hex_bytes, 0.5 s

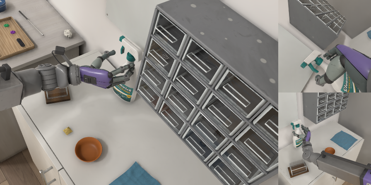R 44 574 566, 67 -6 74, 73 -7 -68, 68, tips 15 6 122, 21 89 123, 4 89 123, -12 90 120, -28 90 104. Camera 760, 14 78 61, 98 -17 0

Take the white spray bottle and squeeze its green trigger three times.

8087FE8E58008008005DF80084080B8007C77F88007C38008007CF8008007CD80B
